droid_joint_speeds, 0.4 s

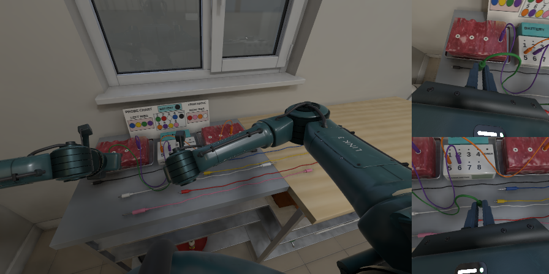R joints 84 21 -101 117 40 -93 90, 458 -41 107, 64 -8 -76, 10 -98 19, 11. L joints 96 50 -111 121 38 -70 79, 521 204 134, 69 8 -72, -6 -99 -16, 11. Torso joints 376. Base. Head -14 39. Camera 112 -21 515, 75 -19 -63, -25 -97 0

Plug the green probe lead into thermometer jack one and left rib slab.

[-0.08, 0.05, 0.11, 0.03, -0.08, 0.21, 0.20, 1.00, -0.06, -0.21, 0.11, -0.77, 0.33, 0.61, -0.24, 1.00, -0.003, 0.000, 0.000, 0.000, 0.00, 0.00]
